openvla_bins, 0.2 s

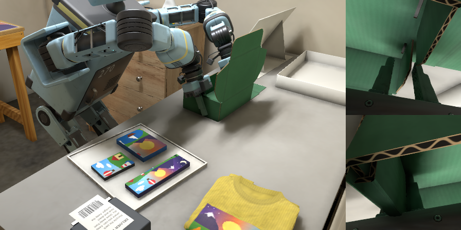R 119 -13 1185, 32 93 18, 63 -35 69, 10. L 274 -125 1324, 40 91 14, 62 -37 69, 30. Base. Camera 591, 3 -87 -49

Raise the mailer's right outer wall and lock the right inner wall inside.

128 128 128 128 128 128 19 126 120 125 140 120 142 70 128 128 128
